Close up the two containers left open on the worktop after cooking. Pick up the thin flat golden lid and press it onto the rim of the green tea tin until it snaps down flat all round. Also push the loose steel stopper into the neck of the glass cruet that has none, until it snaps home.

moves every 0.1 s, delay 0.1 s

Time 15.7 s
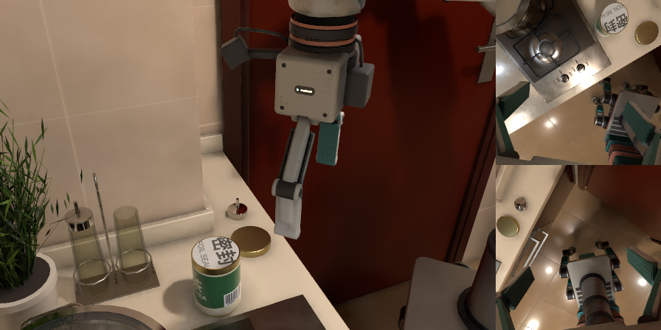C532 R541586480500600500540500592144e600523540 L515581359500600500540500592144e585512311

hold
L498503499503500505500
L495507497508501512500
L490514505518501516500
L484521520528502517500
L477528540535504511500e491585455
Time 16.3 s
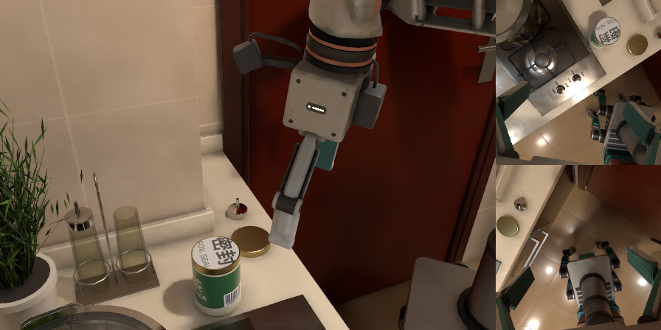C532 R541586480500600500540500592144e600523540 L513583358489599508540497591144e588520303

L470532555538507505500e471587471
L466533563536510500500
L464533566534511499460
L465532567530510499460
L466531568527508499460
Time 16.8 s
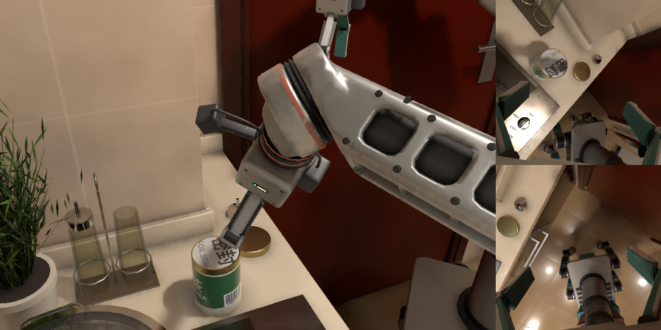C532 R541586480500600500540500592144e600523540 L500597383487577562551452571142e576558290

L468526570519505499468
L470521572510501498500
L475516571496498495500
L481514565484494492500e437528573
L486516552473491490500e440504573
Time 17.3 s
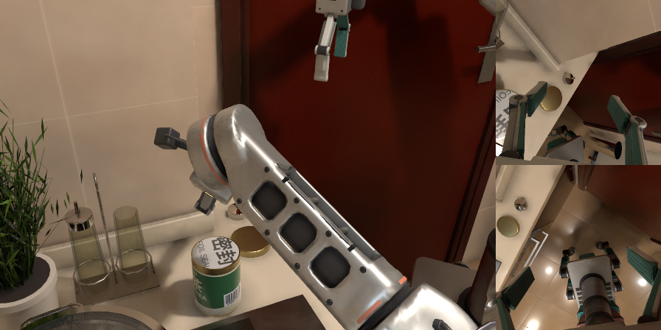C532 R540586480500600500540500592144e600523540 L487608413494565575552437558102e551596308

L492523532467486488500e451485562
L501533515463485489500e462476551
L515549507463490492500
L525560506464497495500
L530563505468503498500
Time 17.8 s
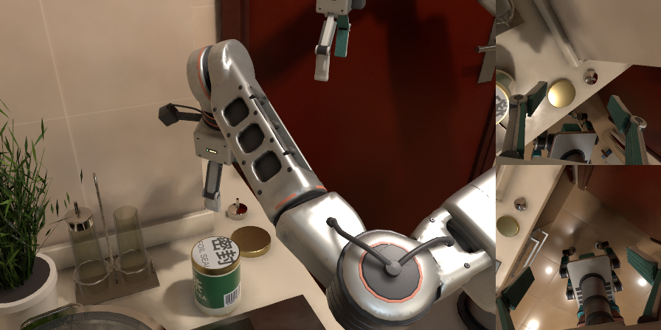C532 R541586480500600500540500592144e600523540 L488622425498594535532468589102e531592334

L529555504473506500500
L525543502480507500500
L518529502486506500500
L510516501
hold
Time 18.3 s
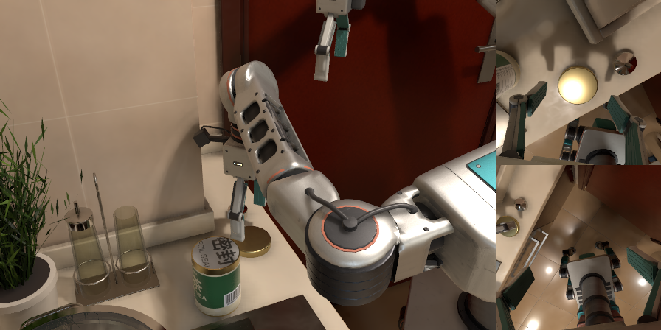C532 R541586480500600500540500592144e600523540 L498642427500600501539499592102e526592347

hold
hold
hold
L499515501e503513502
L499529501e505522502
L500535500e506525502
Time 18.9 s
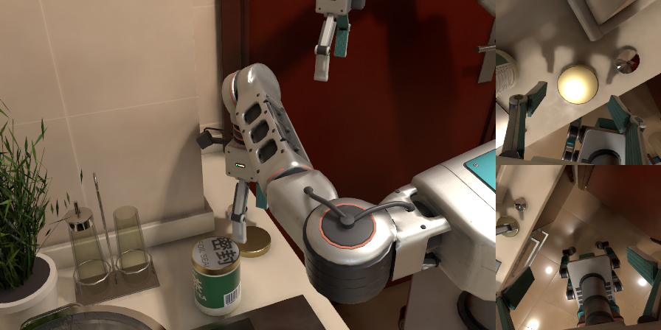C532 R541586480500600500540500592144e600523540 L499643427500600500540500592102e526593348

L499529500
L499517500
hold
hold
L500501500500500500460
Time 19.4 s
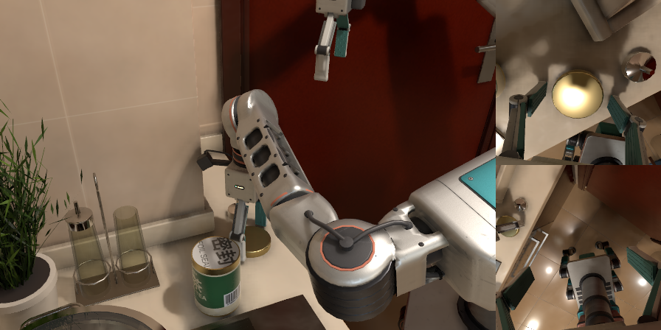C532 R541586480500600500540500592144e600523540 L498654427500600500540500592102e528601349

L500500500500500500460
L500500500500500500460
L500500500500500500460
L500500500500500500490
L500500500500500500490
L500500500500500500490
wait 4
L499482498
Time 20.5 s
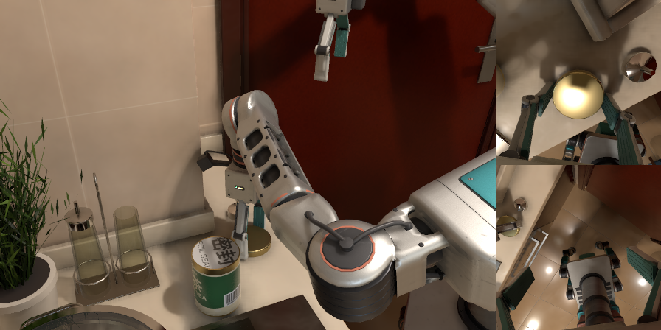C532 R541586480500600500540500592144e600523540 L498654427500600500540500592080e528601349

L497463496
L495445492
L494439487
L491439479e497461488
L487442470e501464483
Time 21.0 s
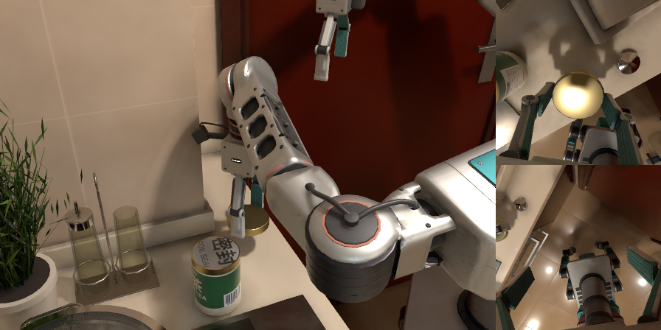C532 R541586480500600500540500592144e600523540 L497639425500600500540500592080e525590347

L483451460e505470476
L480461451e509476471
L478476444e513487467
L478488441
L481499446
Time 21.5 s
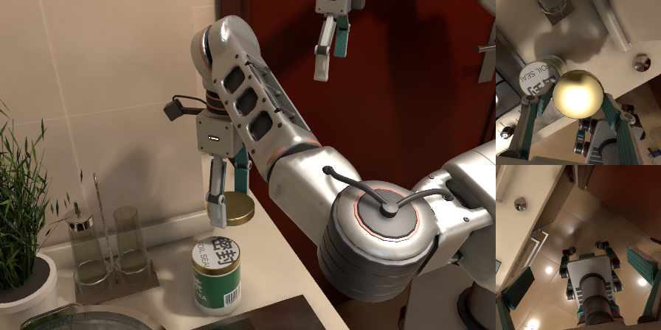C532 R540586480500600500540500592144e600523540 L489618405500600501540499592080e528578336

L485504456
L490505474
L495503488
hold
hold
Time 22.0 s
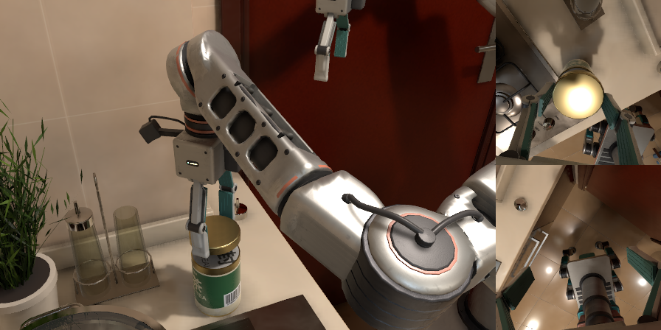C532 R541586480500600500540500592144e600523540 L484619391500600500540500592080e533579327

hold
L500509500
L501518499
L501522499
L500519499
L500512500
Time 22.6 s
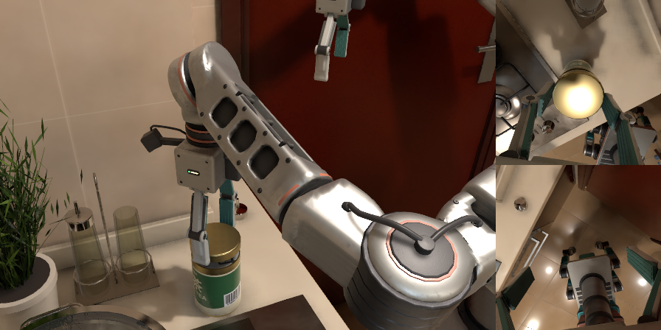C532 R540586480500600500540500592144e600523540 L484624390500600500540500592080e533581326

hold
hold
hold
L500502500500500500516
hold
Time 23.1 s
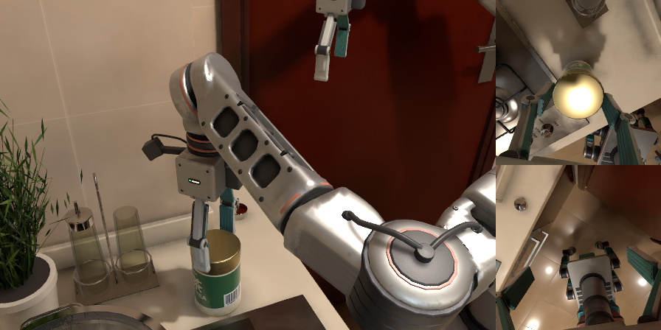C532 R541586480500600500540500592144e600523540 L484627390500600500540500592080e534583326

hold
hold
L500498500
L500491500
L500484500
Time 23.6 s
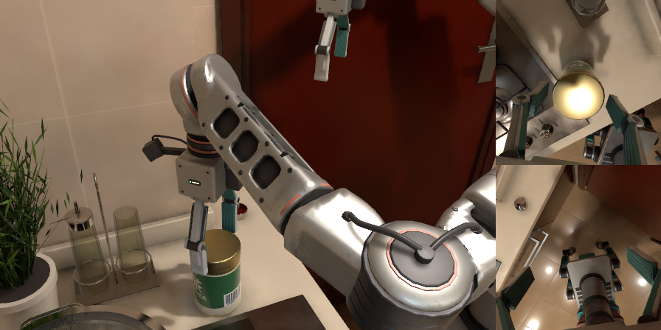C532 R541586480500600500540500592144e600523540 L484627390500600500540500592096e534583326

L500483500
L501487500500500500460
L500493501500500500460
L500496500500500500460
L500499500500500500460
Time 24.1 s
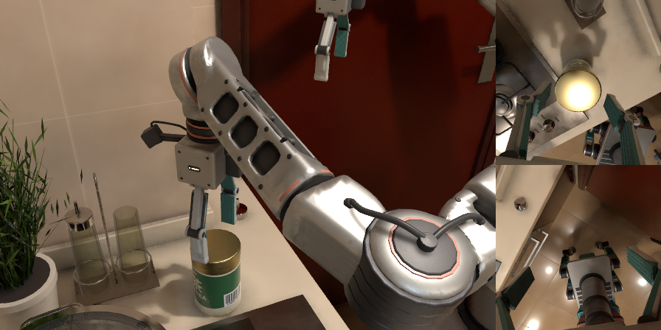C532 R541586480500600500540500592144e600523540 L484621390500600500540500592079e533580326

L500501500500500500460
L500504500500500500473e500506501
L500507500
L500511500
L500514500
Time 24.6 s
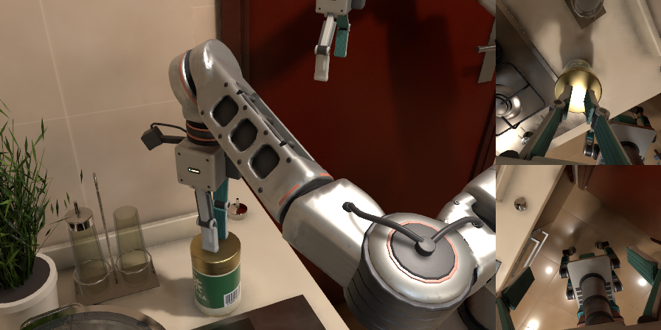C532 R540586480500600500540500592144e600523540 L484623390500600500540500592022e533581326

L500515500
L500519500
L500519500
hold
hold
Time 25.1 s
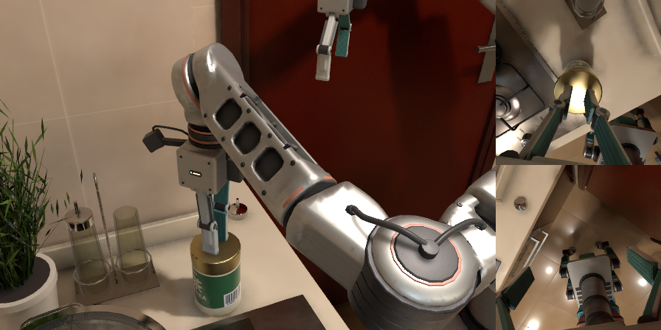C532 R541586480500600500540500592144e600523540 L484623390499600500539500592022e534582326

hold
hold
L500505501500500499504
L501491505500499499500
L505483520500494500500
L509477538500488502500
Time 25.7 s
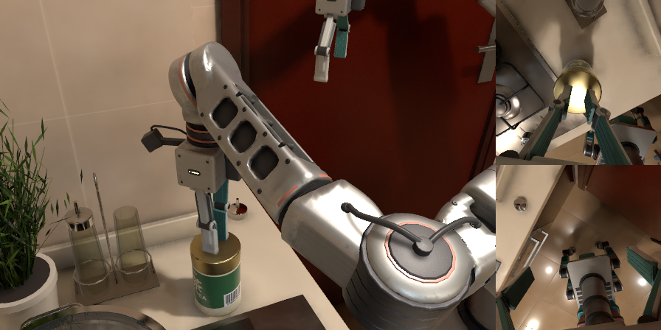C532 R540586480500600500540500592144e600524540 L484623391500600500539500592026e533581327

L513483552500484503500
L513495557500482503500e483493535
L512509557500482503500
L512516557501482503500
L511521556501482503500
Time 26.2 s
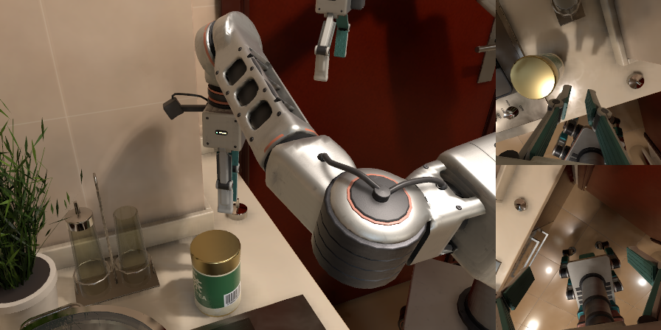C532 R540586480500600500540500592144e600523540 L488619411497600499518502598026e527576339

L509525555501482503500
L506529553501482503500e490513542
L505531552501482503500
L503531550501483503500
L500529547501484503500
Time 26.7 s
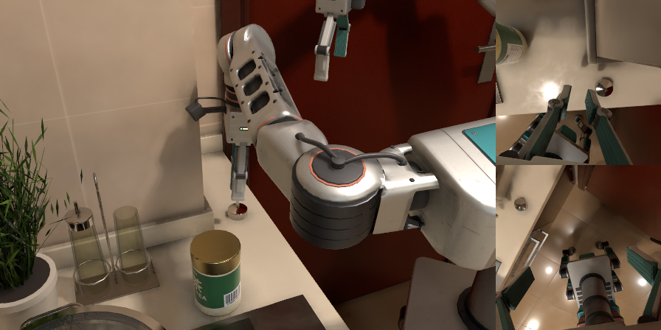C532 R540586480500600500540500592144e600523540 L492631437493600498488501599026e522580357

L498525540501486503500
L497519531501489502500
L498512518
hold
hold
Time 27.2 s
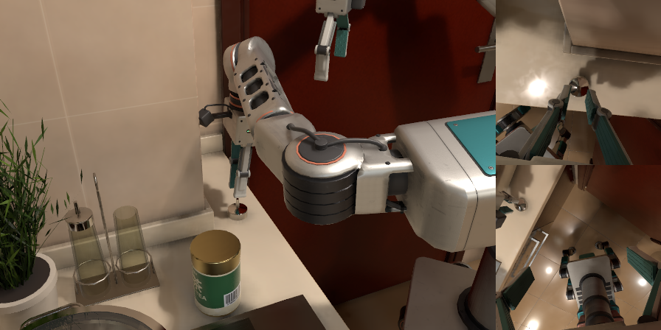C532 R541586480500600500540500592144e600523540 L492639451490599497471501596026e521583372

hold
hold
L499513501
L498526501
L499531501e503523502
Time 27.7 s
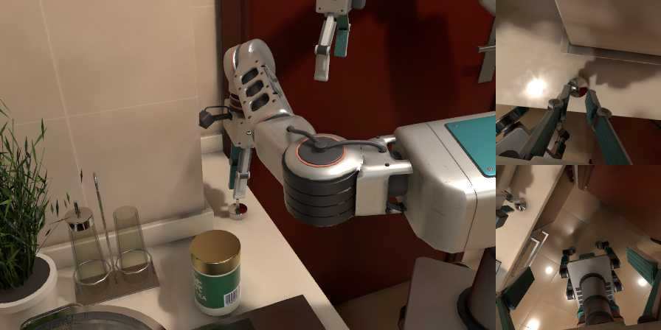C532 R541586480500600500540500592144e600523540 L491641451490599497472500596026e521584372

L499526500
L500516500
hold
hold
L500501500500500500474
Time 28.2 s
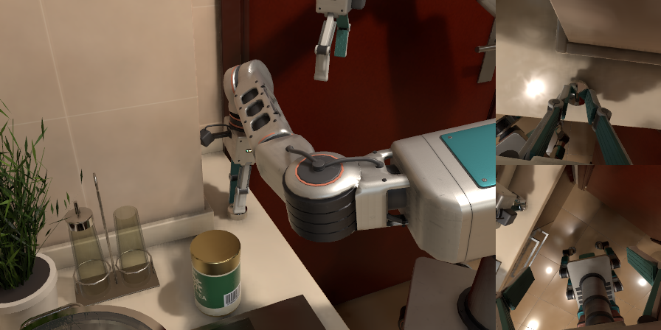C532 R541586480500600500540500592144e600523540 L491650451490599497472500596026e522591373

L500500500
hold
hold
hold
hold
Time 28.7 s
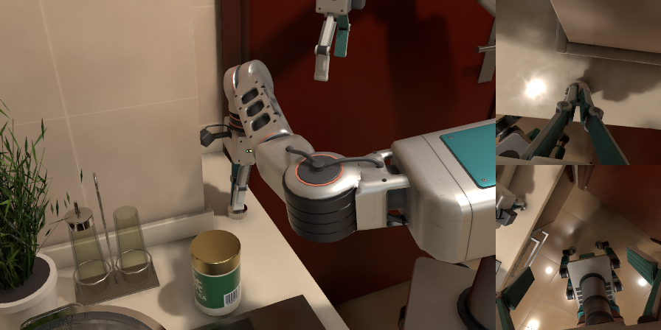C532 R541586480500600500540500592144e600523540 L491650451490599497471500596007e522591373

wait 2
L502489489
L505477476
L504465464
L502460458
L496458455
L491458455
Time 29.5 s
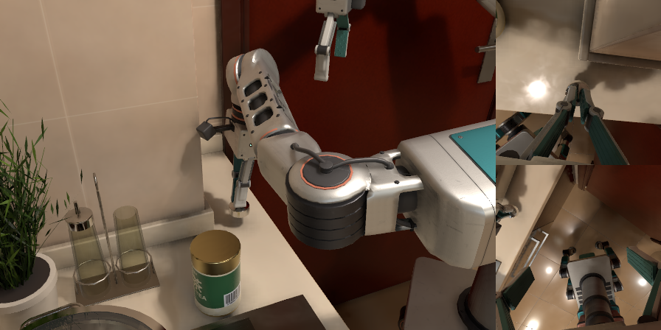C532 R541586480500600500540500592144e600523540 L492640441489599498472499596008e521585362

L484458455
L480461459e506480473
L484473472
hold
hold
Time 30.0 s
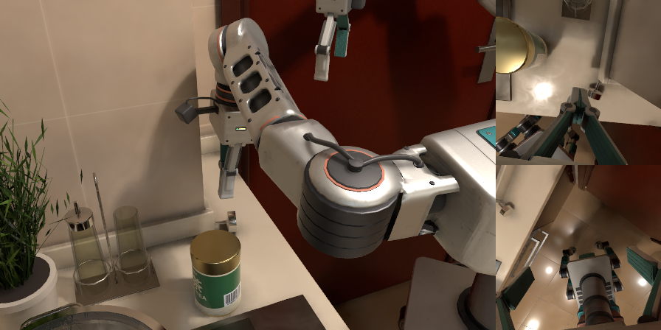C532 R541586480500600500540500592144e600523540 L486623424490599498472499596000e523575348

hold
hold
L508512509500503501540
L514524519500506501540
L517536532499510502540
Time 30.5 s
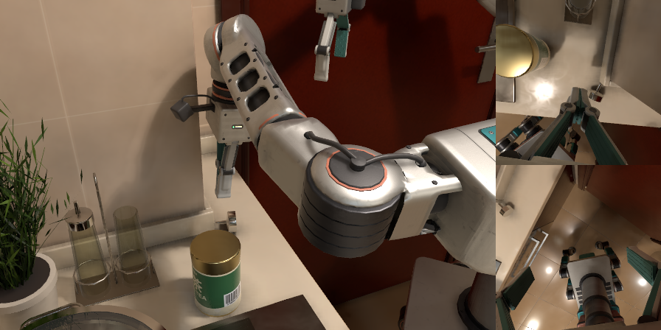C532 R541586480500600500540500592144e600523540 L486623423490599497472500596000e523575348

L511539538499511502540
L501536534500510502536
L491528525500508502500
L490517513
L494508506
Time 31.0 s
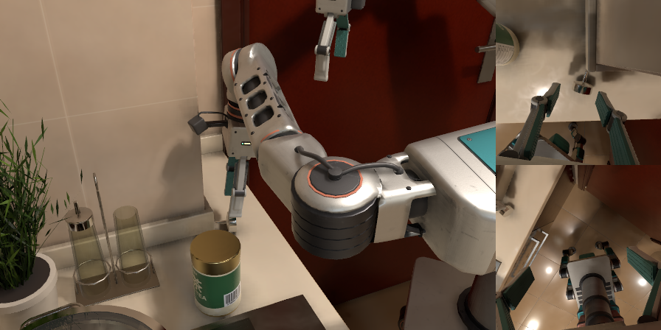C532 R540586480500600500540500592144e600523540 L489638436487599498486500599062e522585358

hold
hold
hold
L500515500e502513500
L500528500
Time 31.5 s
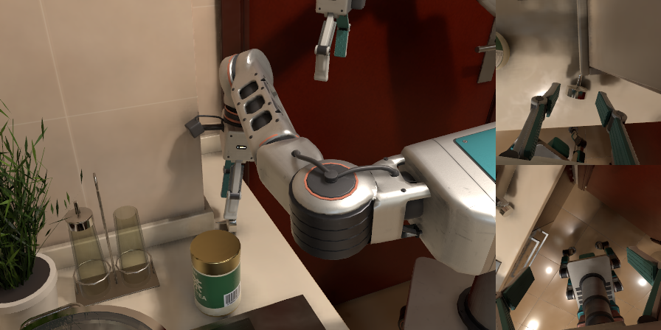C532 R541586480500600500540500592144e600523540 L488640438486599498488500599062e522586360

L500534500
L499528500
L500517500
hold
hold
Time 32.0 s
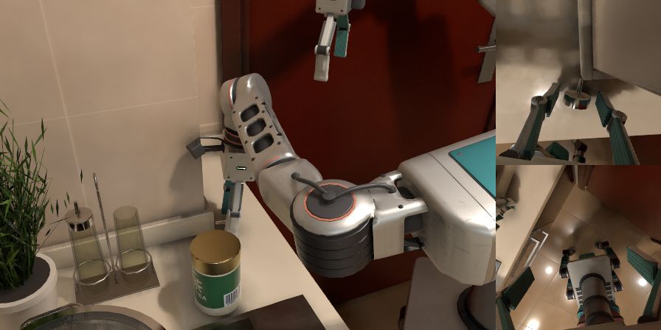C532 R541586480500600500540500592144e600523540 L488651438486599498488500599062e523594360

L500501500500500500460
L500500500500500500460
L500500500500500500460
L500500500500500500460
L500500500500500500490
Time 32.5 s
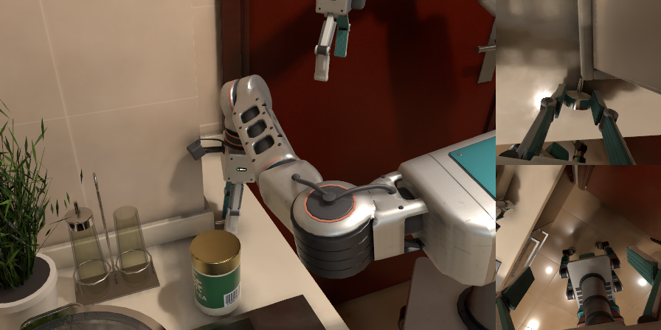C532 R541586480500600500540500592144e600523540 L488651438486599498488500599042e523594360

L500500500500500500490
L500500500500500500490
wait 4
L502493500500502507500
L505488500500503514500
L507486500501504520500
L508490499501504522500
L507494499500504522500
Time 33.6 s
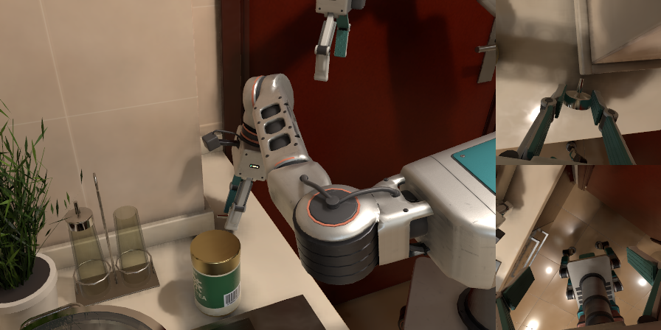C532 R541586480500600500540500592144e600523540 L489648438470595499491498600042e524594357

L507497500500505522500
L507498500500505523500
L507499500500505523500
L507500500500504524500
L507502500500504523500
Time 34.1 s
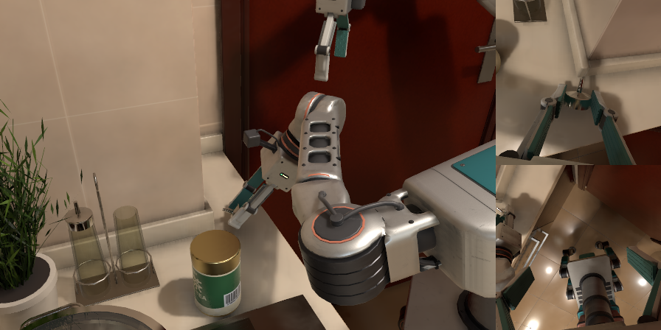C532 R541586480500600500540500592144e600523540 L492647438440580503499496600042e526597352

L508503500500505523500
L508503500500505523500
L508504499501505524500
L507506499501505524500
L508507499501505524500
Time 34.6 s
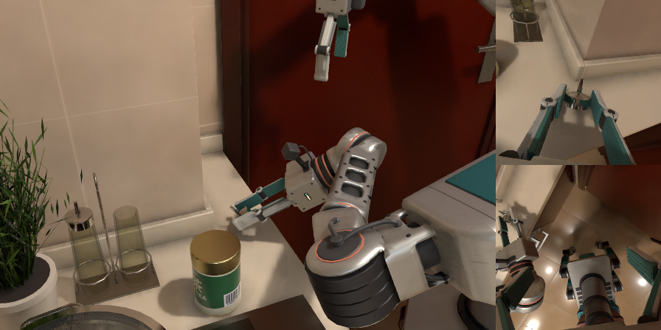C532 R541586480500600500540500592144e600523540 L496648438416554508508497600042e529606351

L508508500500504523500
L508508500500504520500
L506509500500503516500
L504510500500502510500e508514500
L502511500500501505500e507512499
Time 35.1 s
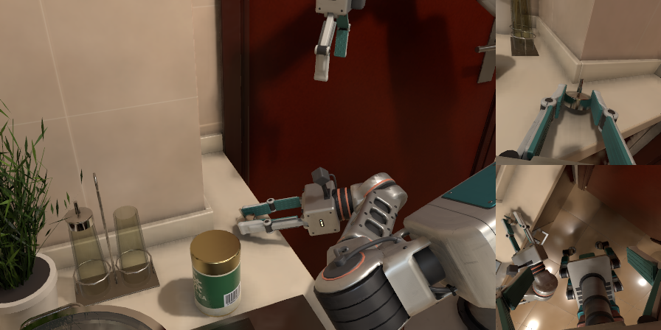C532 R541586480500600500540500592144e600523540 L499652437405527513514500599042e533615351

L501508500500501502500e505508498
hold
L500504500
hold
hold
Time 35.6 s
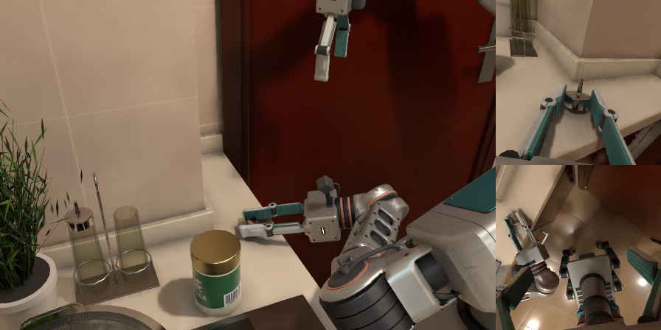C532 R541586480500600500540500592144e600523540 L499653437404523514515500599042e535618351

hold
L499502500500500499515
hold
hold
L499501500
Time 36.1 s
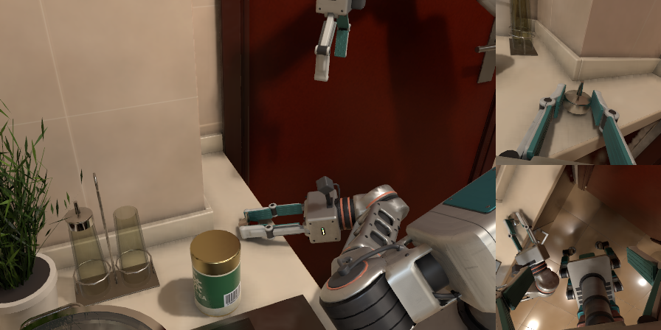C532 R541586480500600500540500592144e600523540 L499654437404524514515500599053e535618351

hold
hold
L500496500500499496500
L500488500501497491500
L501482500501495485500
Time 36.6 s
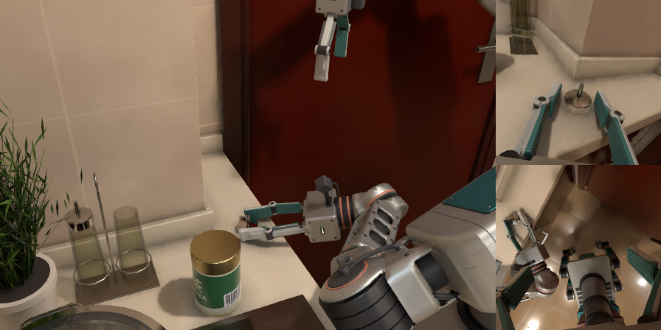C532 R540586480500600500540500592144e600523540 L499654437404526514514500599057e535618351

L501482500501494482500e497496502
L501484501501494480500e497496505
L500486501502493479500e496497507
L501488501502493479500e497498509
L501489500502493479500e496497510
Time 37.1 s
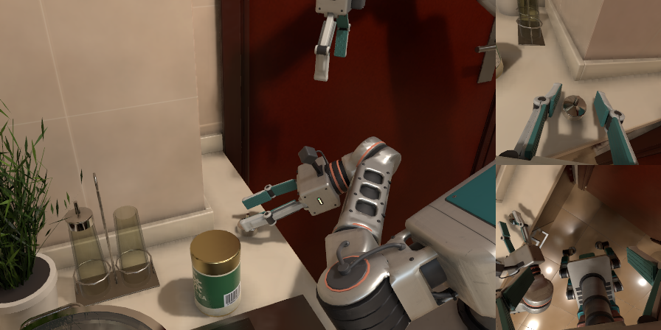C532 R540586480500600500540500592144e600523540 L499647437413549507506495600057e534616352

L500490501501494479469e494494511
L500491500501494479500
L500493500501494479500
L500494500502493479500
L500494501502493479500
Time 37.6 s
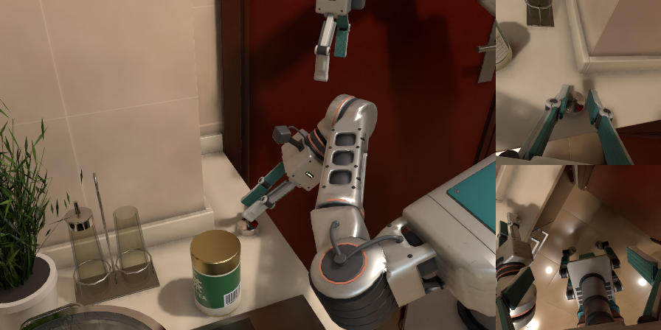C532 R541586480500600500540500592144e600523540 L499642437434575500493493600026e531613356

L500495500501493478500e486469504
L500495500501494478500e487467502
L499495499502494479500
L499496500502494479500
L499497500502493479500
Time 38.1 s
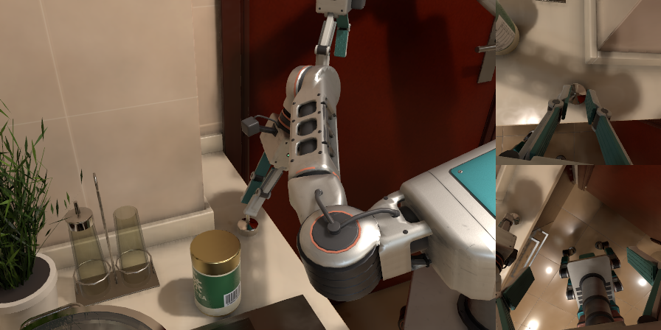C532 R541586480500600500540500592144e600523540 L499640437461592497481495598026e526602358

L499498500502493479500
L499498500502494480500
L499498500501496485500
hold
L500499500500499497500
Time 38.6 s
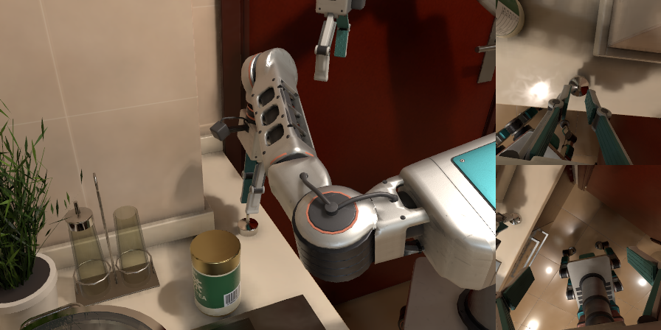C532 R541586480500600500540500592144e600523540 L498639437487599497472499596026e524596360

hold
hold
hold
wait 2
L498514501
L495526502e506523503
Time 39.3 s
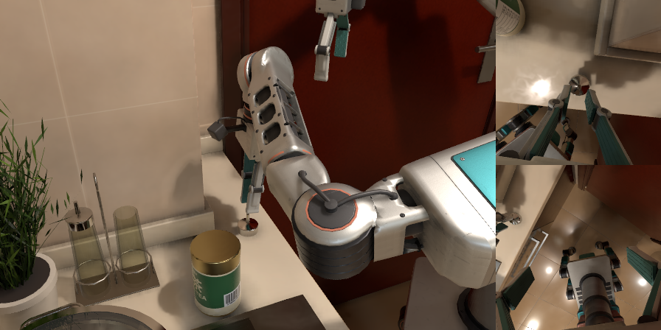C532 R541586480500600500540500592144e600523540 L498639437490599497471500596026e524595360

L496532502e507527503
L497526501e507523502
L499516500
hold
L500502500
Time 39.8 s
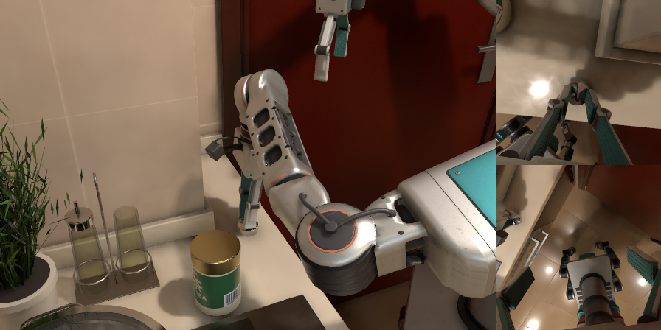C532 R541586480500600500540500592144e600523540 L497650438490599497471500596026e526604361

L500501500500500500474
hold
hold
hold
hold
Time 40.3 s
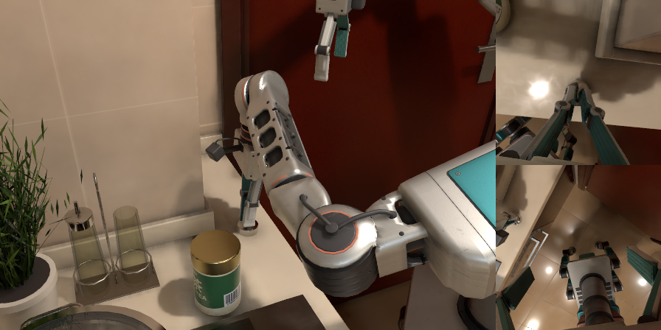C532 R541586480500600500540500592144e600523540 L497650438490599497471500596007e526604361

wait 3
L496487491
L491473481
L485460472
L480454468
L475452468e496469481
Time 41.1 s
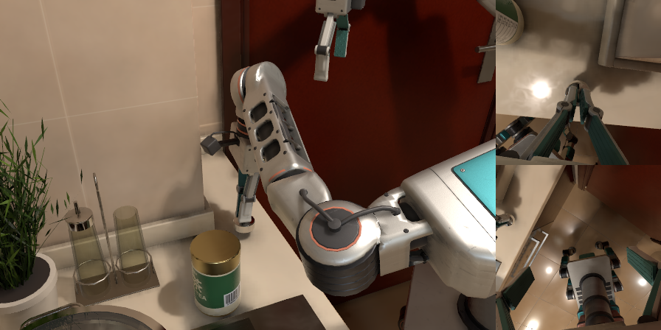C532 R541586480500600500540500592144e600523540 L494643433489599497471500596006e525599357

L470452469e496465484
L466454471e497464488
L462455472
L459458474
L455462475
